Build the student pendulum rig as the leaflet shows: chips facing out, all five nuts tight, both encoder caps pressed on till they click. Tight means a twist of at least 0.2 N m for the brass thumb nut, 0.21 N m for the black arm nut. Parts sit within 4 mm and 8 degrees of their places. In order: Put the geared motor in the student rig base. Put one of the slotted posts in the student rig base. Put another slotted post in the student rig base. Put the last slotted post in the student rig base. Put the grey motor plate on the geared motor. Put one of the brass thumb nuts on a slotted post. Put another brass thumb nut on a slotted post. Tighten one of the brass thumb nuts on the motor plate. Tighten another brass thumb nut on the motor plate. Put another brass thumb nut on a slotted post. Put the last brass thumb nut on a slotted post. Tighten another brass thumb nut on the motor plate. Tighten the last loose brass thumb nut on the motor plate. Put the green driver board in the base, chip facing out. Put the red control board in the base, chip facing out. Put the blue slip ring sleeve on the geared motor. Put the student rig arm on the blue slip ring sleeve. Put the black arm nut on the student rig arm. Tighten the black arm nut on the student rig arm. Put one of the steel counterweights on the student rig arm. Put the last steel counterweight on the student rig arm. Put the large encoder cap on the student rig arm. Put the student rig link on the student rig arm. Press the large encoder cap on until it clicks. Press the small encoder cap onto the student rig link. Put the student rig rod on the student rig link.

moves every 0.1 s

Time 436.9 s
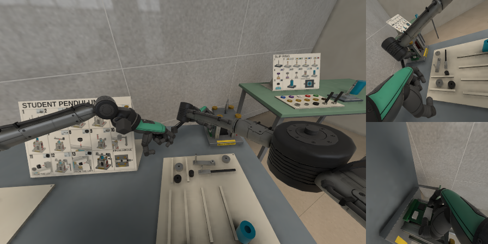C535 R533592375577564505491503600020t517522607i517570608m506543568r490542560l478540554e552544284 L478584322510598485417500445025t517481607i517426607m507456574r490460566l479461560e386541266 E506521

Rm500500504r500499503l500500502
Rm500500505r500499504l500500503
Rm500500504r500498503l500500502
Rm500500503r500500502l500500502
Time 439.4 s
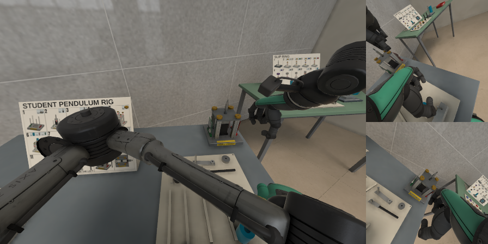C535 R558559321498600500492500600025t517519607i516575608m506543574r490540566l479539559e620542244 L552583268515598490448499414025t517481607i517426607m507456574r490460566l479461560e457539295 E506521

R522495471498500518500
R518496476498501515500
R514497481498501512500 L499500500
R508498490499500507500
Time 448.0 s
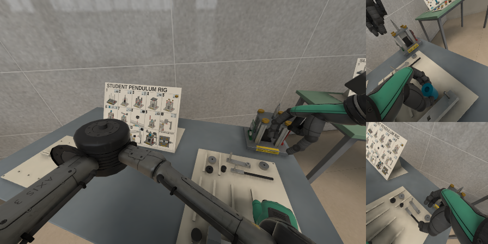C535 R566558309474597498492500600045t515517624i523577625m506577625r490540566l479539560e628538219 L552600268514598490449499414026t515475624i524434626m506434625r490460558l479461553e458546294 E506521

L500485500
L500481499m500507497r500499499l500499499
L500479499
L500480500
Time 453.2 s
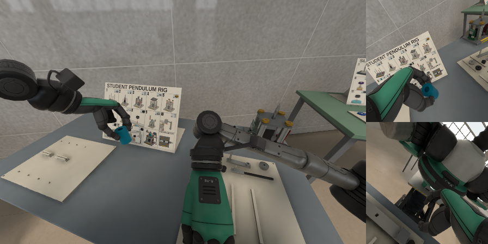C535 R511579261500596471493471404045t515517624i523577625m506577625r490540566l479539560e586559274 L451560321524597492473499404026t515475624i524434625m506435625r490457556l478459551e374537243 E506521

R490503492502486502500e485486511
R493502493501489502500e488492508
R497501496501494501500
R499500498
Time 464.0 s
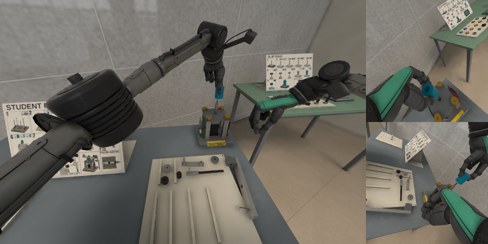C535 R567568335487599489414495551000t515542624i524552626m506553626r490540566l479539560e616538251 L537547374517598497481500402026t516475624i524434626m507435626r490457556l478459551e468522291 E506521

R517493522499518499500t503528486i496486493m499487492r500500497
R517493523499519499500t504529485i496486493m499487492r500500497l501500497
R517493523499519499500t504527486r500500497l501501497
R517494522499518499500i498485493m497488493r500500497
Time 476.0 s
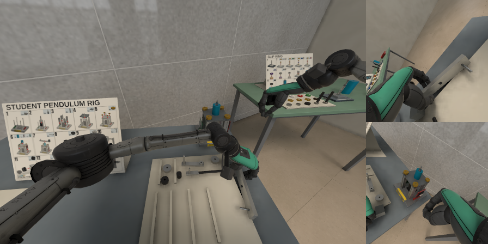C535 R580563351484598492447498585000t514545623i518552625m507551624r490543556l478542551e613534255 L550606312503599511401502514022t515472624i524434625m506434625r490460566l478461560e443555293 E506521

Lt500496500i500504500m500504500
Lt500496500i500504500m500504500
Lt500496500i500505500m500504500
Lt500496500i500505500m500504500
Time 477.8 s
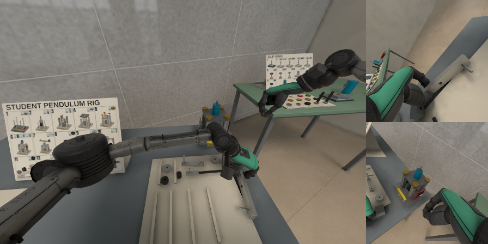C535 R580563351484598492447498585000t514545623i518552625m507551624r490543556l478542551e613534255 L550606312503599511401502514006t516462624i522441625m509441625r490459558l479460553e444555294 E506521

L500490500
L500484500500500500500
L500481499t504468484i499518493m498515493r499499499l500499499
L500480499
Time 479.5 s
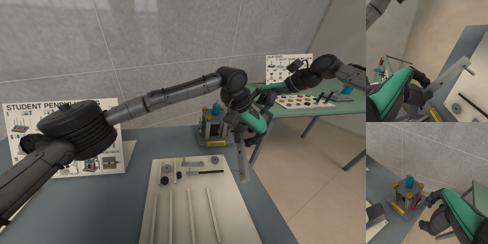C535 R571563359467594493471497596041t515519624i523575625m507575625r490540565l479539559e611535258 L546570323490596526405483527006t516463624i524442625m508442625r490457556l478459551e449536296 E506521

R485500513497514508500l500500501 L491455521510509511500
R486499512497514508500 L490462522510510512500
R487499512498513508500 L489469523510510512500e517472493
R488499510498511507500 L489477523511510511500
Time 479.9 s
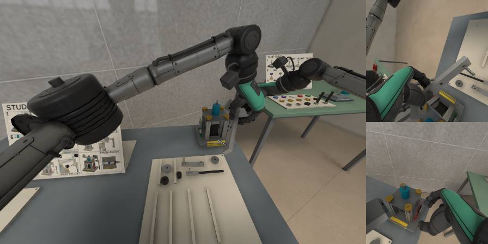C535 R565563364454589496490499599042t515518624i523575625m507576625r490540566l478539559e609535261 L541555333480589542415463537006t516463624i524442625m508442625r490457556l478459551e457524294 E506521

R491499507498508505500 L489483523511510511500
R495499504499505502500 L489489523511510512500e512484493
R498499501 L490492522510510512500e511484492
R500499499501500500500 L489493523511510512500e509486493
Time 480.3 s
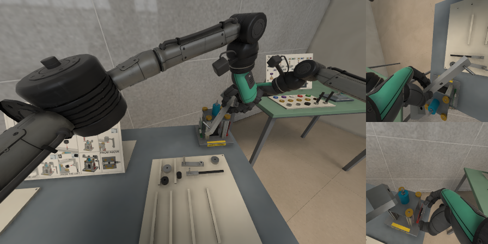C535 R563562366452587498496500600042t515518624i523575625m507576625r490540566l478539559e608535262 L536551344473577558428444542006t516463624i524442625m508442625r490457556l478459551e462517291 E506521

L489494523511510511500
L488494523511510511500
L488494523510510511500
L488494523510510512500
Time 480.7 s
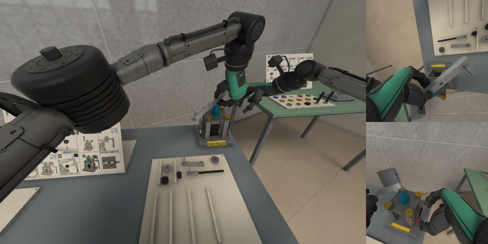C535 R563562366451587498496499600042t515518624i523575625m507576625r490540566l478539559e608535261 L531548355472563573445427542006t516463624i524442625m508442625r490457556l478459551e465514289 E506521

L488494523511510512500
L489494522511510511500
L488494523511510511500m497516491
L487494523511510512500
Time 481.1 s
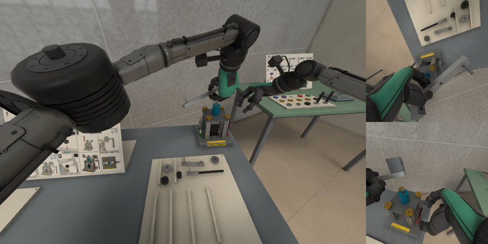C535 R563562366452587498496499600042t515518624i523575625m507576625r490540566l478539559e608535261 L526545366475546585465414536006t516463624i524441625m504442624r490457556l478459551e466514289 E506521

L487494523511510512500m499515492
L488494523510510511500m503512495
L488494523510511511500
L487495523510510511500e492508505
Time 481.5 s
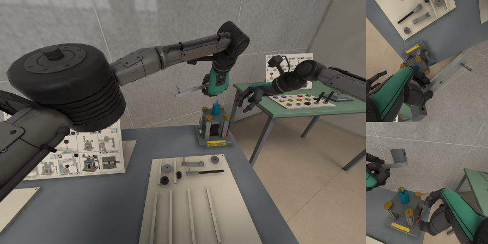C535 R563562366451587498496499600042t515518624i523575625m507576625r490540566l478539559e608535261 L521543376482529594485405526005t517462624i524441626m505442625r490457556l478459551e464514290 E506521

L487495522510509511500t501469484m500514492e492511506
L490496518508508509500
L493496514507506507500
L496496507i497518492m501513493
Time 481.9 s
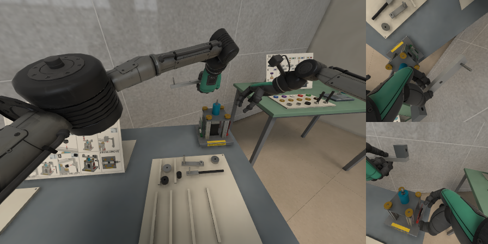C535 R563562366452587498496499600042t515518624i523575625m507576625r490540566l478539559e608535261 L518541384489517598499401517005t517462624i524441626m504442624r490457556l478459551e461517291 E506521

L499498501501501501500
hold
hold
hold
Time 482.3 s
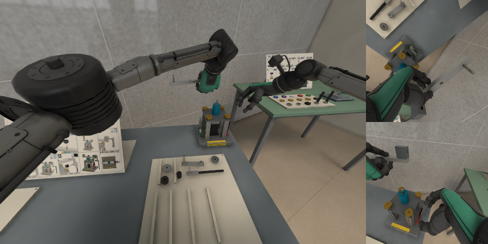C535 R563562366452587498496499600042t515518624i523575625m507576625r490540566l478539559e608535261 L517541384490517598499401517005t517462624i525441625m504442625r490457556l478459551e461517291 E506521

L499499499501500500500 B500500499
B498500489
Lt500469484i495517493m501514493 B495500471
L502498498 B492499455
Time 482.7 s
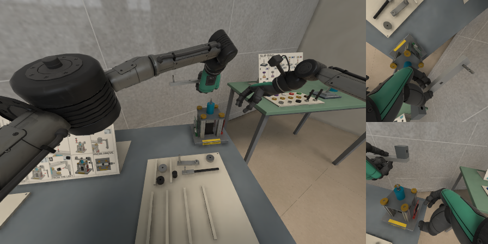C535 R563562366452588498496500600042t515518624i523575625m507576625r490540566l478539559e608535263 L517541384490516598499401516005t516462624i524441625m505442625r490457556l478459551e459517290 E506521

B491499449
B491499452
B493500464
B497500483
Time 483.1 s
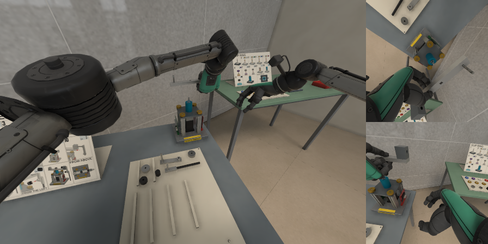C535 R563562366451587499496499600042t515518624i523575625m507576625r490540566l478539559e607535263 L517540384490516598500401516006t516462624i524441625m505441625r490457556l478459551e459517292 E506521

hold
hold
hold
hold
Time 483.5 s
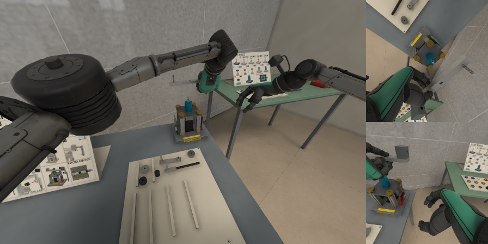C535 R563562366451587498496500600042t515518624i523575625m507576625r490540566l478539559e608535261 L517541384490516598499401516006t516462624i524441625m505441625r490457556l478459551e460517291 E506521

Lt500470485i497518492m500515493
hold
R499500500
hold
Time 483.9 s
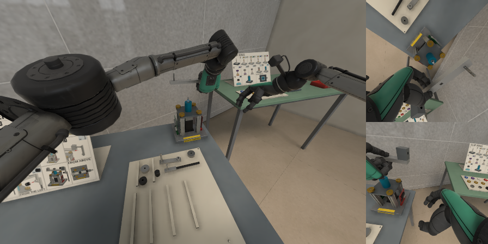C535 R563562366452587498496499600042t515518624i523575625m507576625r490540566l478539559e608535261 L517541384490516598499401516006t515462624i524441625m507441625r490457556l478459551e460517291 E506521

hold
hold
R499499497500500501500 L498511498501500500500
R498500496499500502500 L497524498
R498500497 L496531499501500499500
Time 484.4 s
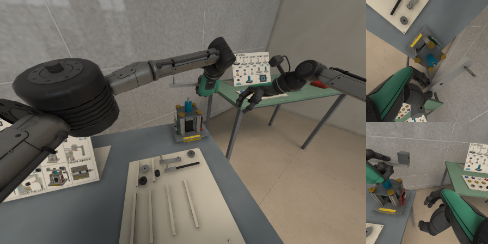C535 R563562365450587498496500600042t515518624i523575625m507576625r490540566l478539559e609536261 L517546384490515598499401515006t515462624i524441625m507441625r490457556l478459551e458519292 E506521

L498528499
L499516499i497517493m498516491
L500505498
hold
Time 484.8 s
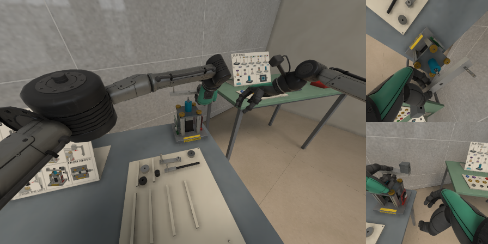C535 R563562365450587498496500600042t515518624i523575625m507576625r490540566l478539559e609536261 L516553383490514598498401514005t515462624i525442625m504441625r490457556l478459551e456522293 E506521

L500499499
hold
L499502499501500500500
L497504498502499499500
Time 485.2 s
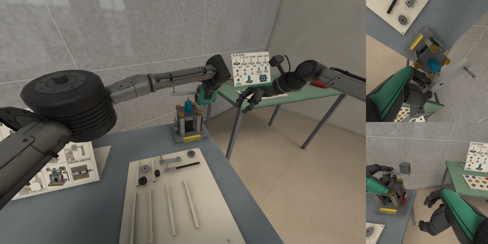C535 R563562365450587498496500600042t515518624i523575625m507576625r490540566l478539559e609536261 L516554383490514599499401514005t514462624i525442625m503441625r490457556l478459551e455522294 E506521

L496505498502499499500
L497505499502500499500
R500499499 L498503499
hold
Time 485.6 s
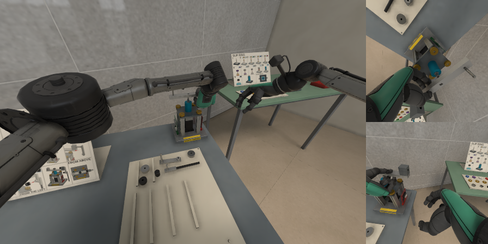C535 R563562365450587498496500600042t515518624i523575625m507576625r490540566l478539559e609536261 L515556383490512599497401511005t514462624i525442625m503441625r490457556l478459551e453523294 E506521

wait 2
L500499499
hold
L500499500501499500500
L500500500501498500500
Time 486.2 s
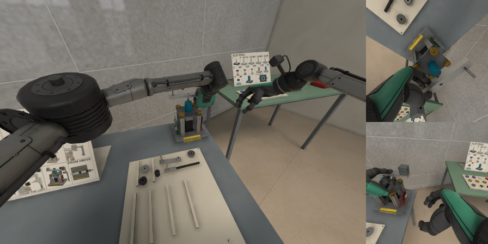C535 R563562365450587498496500600042t515518624i523575625m507576625r490540566l478539559e609536261 L515556383489511599497401511005t514462624i525442625m503441625r490457556l478459551e453523294 E506521

L500502500501498500500t502470485i495518492
L500505500
L500506499
L499507499
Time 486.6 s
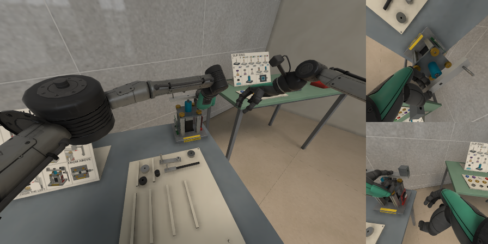C535 R563562365450587498496500600042t515518624i523575625m507576625r490540566l478539559e609536261 L515558383488511599497401510005t514462624i523441625m503441625r490457556l478459551e454525294 E506521

L499506500
L499504500
hold
hold
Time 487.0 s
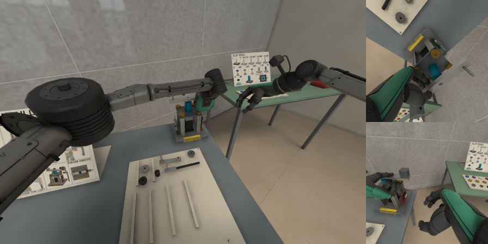C535 R563562365450587498496500600042t515518624i523575625m507576625r490540566l478539559e609536261 L515561383488510599497401510005t514462624i522441625m503441625r490457556l478459551e454526294 E506521

L500499499
L500499498
L501499499
hold
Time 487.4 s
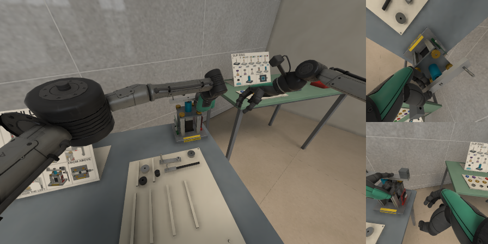C535 R563562365450587498496500600042t515518624i523575625m507576625r490540566l478539559e609536261 L515561383488510599497401510005t514462624i522441625m503441625r490457556l478459551e454526294 E506521

L501499500
hold
L500500499
L500502499
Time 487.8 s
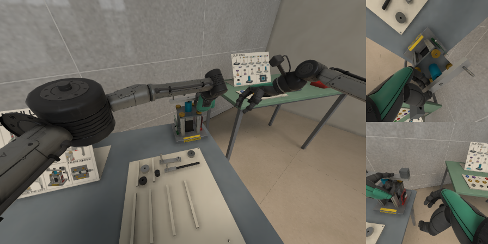C535 R563562365450587498496500600042t515518624i523575625m507576625r490540566l478539559e609536261 L515561383488510599497401510005t514462624i522441625m503441625r490457556l478459551e454526294 E506521

hold
L500501500
hold
L500499499
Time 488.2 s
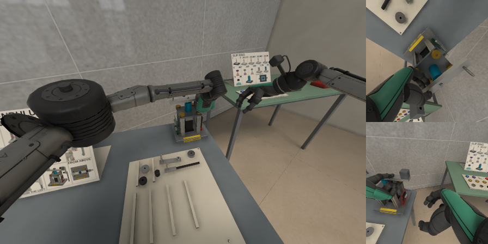C535 R563562365450587498496500600042t515518624i523575625m507576625r490540566l478539559e609536261 L515562383488510599497401510005t514462624i522441625m503441625r490457556l478459551e454526294 E506521

hold
hold
L500500500
L500501500
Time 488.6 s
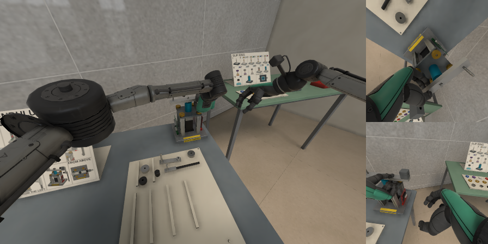C535 R563562365450587498496500600042t515518624i523575625m507576625r490540566l478539559e609536261 L515562383488510599497401510005t514462624i522441625m503441625r490457556l478459551e454526294 E506521

L500502499
L500501499t502471486i498520492m502517492
hold
hold
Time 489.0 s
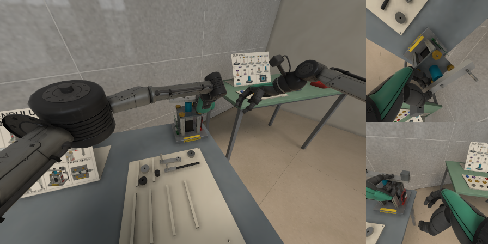C535 R563562365450587498496500600042t515518624i523575625m507576625r490540566l478539559e609536261 L515563383488510599497401510005t514463624i527444625m506440625r490457556l478459551e454527294 E506521

hold
Lt503469485i493516493m498517492
hold
hold
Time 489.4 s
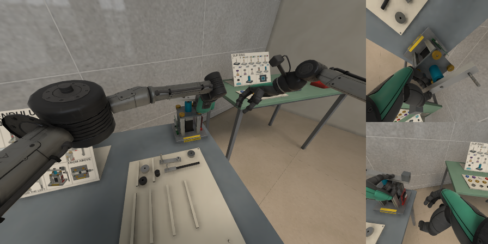C535 R563562365450587498496500600042t515518624i523575625m507576625r490540566l478539559e609536261 L515563383488510599497401510005t513463624i525443625m505440626r490457556l478459551e454527295 E506521

Lt505469485i495517492m500518490
L500498499
hold
Lt506469485m495515492
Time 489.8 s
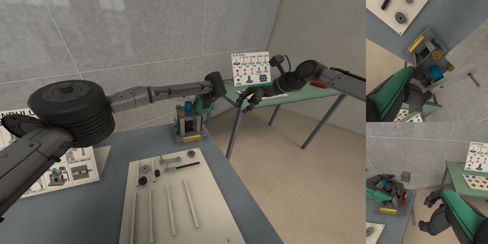C535 R563562365450587498496500600042t515518624i523575625m507576625r490540566l478539559e609536261 L515563383488511599497401510005t513463624i524443625m510441625r490457556l478459551e453526295 E506521

hold
Lt506472487i497516493m496514493
L500499499501500498500t507478491i498513494m500513494e498496500
L500499499501500496500t506482494i498511496m501511495
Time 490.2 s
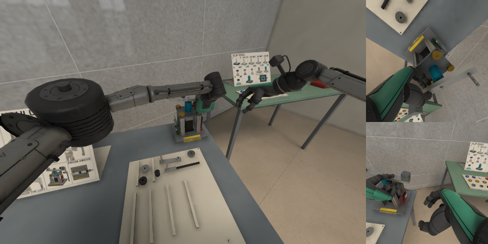C535 R563562365450587498496500600042t515518624i523575625m507576625r490540566l478539559e609536261 L515562383488510599495401509006t513463624i524443625m507441625r490457556l478459551e453526294 E506521

L499498499501500495500t506485495i497510496m500509496
L499499499502500494500t505487495i497509496m499508496
Lt504488496i498508497m499507497
Lt504489496m499506497
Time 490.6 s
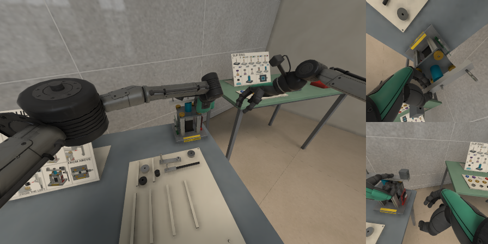C535 R563562365450587498496500600042t515518624i523575625m507576625r490540566l478539559e609536261 L514562383488509599489401508007t514464624i523442625m507441625r490457556l478459551e450526295 E506521

L500499500t504489497i499507498m499505498
Lt504490497
hold
L500499499
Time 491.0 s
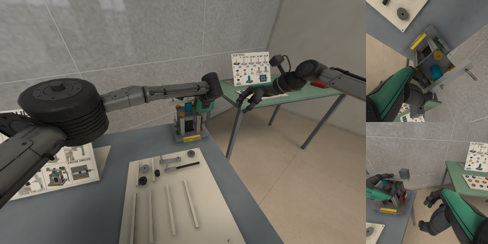C535 R563562365450587498496500600042t515518624i523575625m507576625r490540566l478539559e609536261 L515562383488509599489401508007t514464624i523442625m507441625r490457556l478459551e450526295 E506521

Lt504490497i499506497
hold
Li499506498
L501499499
Lt504491497
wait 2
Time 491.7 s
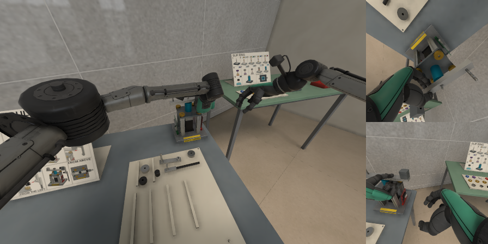C535 R563562365450587498496500600042t515518624i523575625m507576625r490540566l478539559e609536261 L515562383488509599489401508008t515464624i524442625m507441625r490457556l478459551e451526295 E506521

L500500500499500501500t502495499i499503499m500502499
L500500499499500503500t500499500i500499500m500500501
L500500499499500504500t500501500m500499500
L500500499499500504500t500502500i500499500m500499500
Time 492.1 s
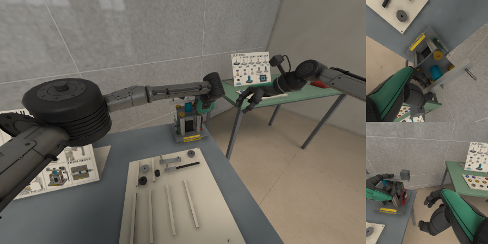C535 R563562365450587498496500600042t515518624i523575625m507576625r490540566l478539559e609536261 L515563383488510599493401509010t515465624i524440626m507439626r490457556l478459551e452526295 E506521

L500500500499500503500t500503500i500499500m500498499
L500500498t500503500i500498500m500497499
L502500492t500506500i500494499m500493499r500501504l500500502
L504500485i500494499m500492500l500501503
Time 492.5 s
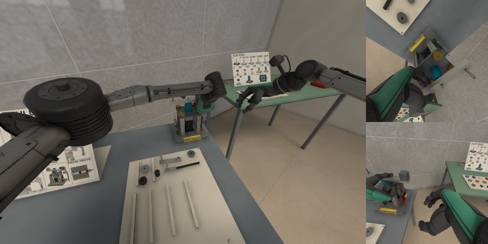C535 R563562365450587498496500600042t515518624i523575625m507576625r490540566l478539559e609536261 L515562381487510599495401510019t515470624i524436625m506437625r490458558l478459552e453525294 E506521

L506499478i500497500m500492500r500502507l501502506
L508496473m500493500r500500504
L507487472m500498500r500499503l500500503
L506480473m500503500r500500502l500500502
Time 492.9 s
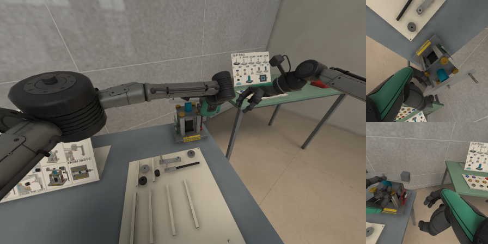C535 R563562365450587498496500600042t515518624i523575625m507576625r490540566l478539559e609536261 L518559371488510599495401510025t515472624i524434625m506430625r490458563l478460557e450523294 E506521

L505477477
L505477483m500503500
L503485491r500501501l501500501e501489497
hold
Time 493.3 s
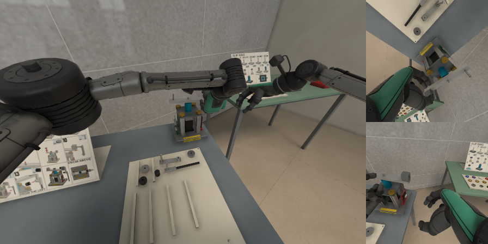C535 R563562365450587498496500600042t515518624i523575625m507576625r490540566l478539559e609536261 L520551365488510599495401510023t515472624i524434625m506434625r490459565l479461559e450518293 E506521

Lr500501501
hold
hold
hold
R504499489501499499500 L502502497500497497500t500506500i500494500m500494500
